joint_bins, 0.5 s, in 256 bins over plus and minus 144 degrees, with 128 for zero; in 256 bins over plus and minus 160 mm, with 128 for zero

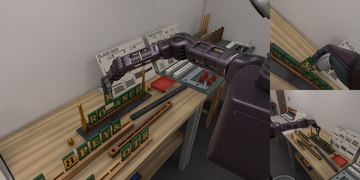R joints 92 24 -115 67 64 -47 68, 668 -122 177, 1 0 -100, 99 -11 1, 4, tips 13 31 105, 20 48 105, 5 47 106, -8 35 48, -18 35 43. Torso joints 798. Base. Camera 85 403 729, 50 -65 -58, -80 -61 -1

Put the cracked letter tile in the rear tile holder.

131 133 125 146 119 123 142 1 128 128 128 128 128 128 127 127 128 128 129 127 128 128 128 127 128 128 128
